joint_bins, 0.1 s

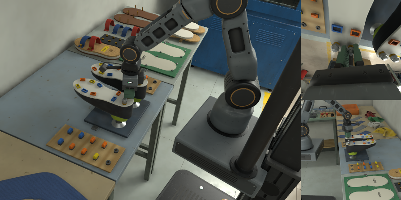R joints -23 17 119 0 43 167, 413 152 170, -1 0 -100, 58 -81 -1, 17. Torso joints 546. Base. Camera -41 811 830, 36 -67 -65, -83 -55 10

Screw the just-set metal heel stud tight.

128 128 128 128 128 129 73 128 128 128 128
